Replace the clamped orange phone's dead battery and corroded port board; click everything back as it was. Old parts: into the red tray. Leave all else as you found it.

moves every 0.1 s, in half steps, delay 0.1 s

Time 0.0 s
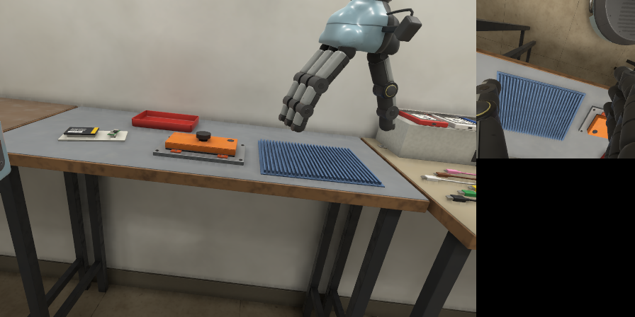C522 R546526370500600500402499481152t500408676i530590678m500590678r470590678e492389293

hold
Ri500503499r500503499
Ri500513494r500513494
Ri500520490r500520490
Ri500528483r500528483
Ri500522485r500522485
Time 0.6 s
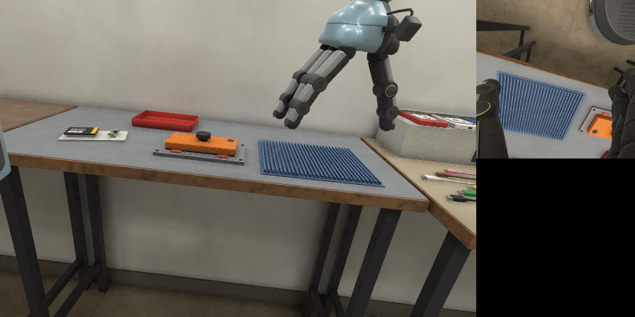C522 R546526370499600500402499481152t500408676i530601673m500590678r470601673e492389293

Ri500512490r500512490
Ri500506494r500506494
Ri500504496r500504496
Ri500505495r500505495
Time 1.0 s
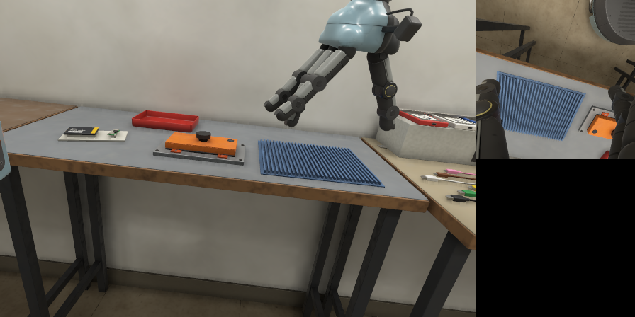C522 R546526370499600500402499481152t500407676i530619662m500590678r470619662e492389293

R495498504t500504500m500497500
R488494508500502500500t500507500m500493500
R476492518t500510500m500490500
R466492527500504500500t500511500m500490500
R453496537500504500500t500510499m500490499
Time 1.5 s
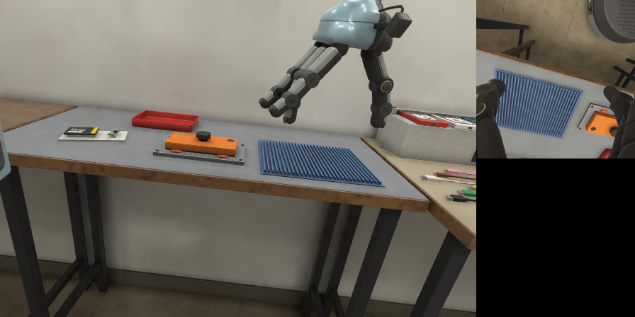C522 R544525372500600500402499482145t500414676i530619662m500583679r470619662e491389294

R442498544500506500500t500508499m500490499
R437498548500506500500t500506499m500489499
R435498548500506500500t500506500m500489500
R435500548500506500500t500507500m500489500
